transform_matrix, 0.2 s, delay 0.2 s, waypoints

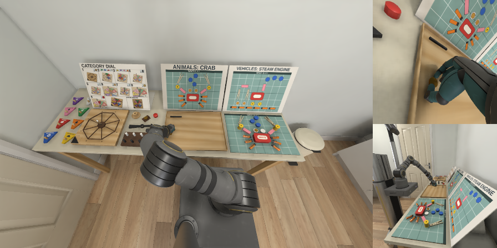R 399 280 1, 1 0 -100, 88 -48 0, 10, tips 14 23 90, 15 53 91, 5 37 60. Base. Camera 10 163 700, 56 2 -83, 4 -100 0
matrix: 0.477 0.879 0.005 0.399 0.879 -0.477 0.002 0.280 0.004 0.004 -1.000 0.001; gripper: 0.010; thumb: 0.014 0.023 0.090; index: 0.015 0.053 0.091; middle: 0.005 0.037 0.060
base: 0.000 0.000 0.000

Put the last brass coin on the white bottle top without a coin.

matrix: 0.483 0.875 0.003 0.399 0.875 -0.483 -0.001 0.280 0.001 0.003 -1.000 0.007; gripper: 0.007; thumb: 0.014 0.026 0.089; index: 0.015 0.051 0.091; middle: 0.005 0.037 0.058
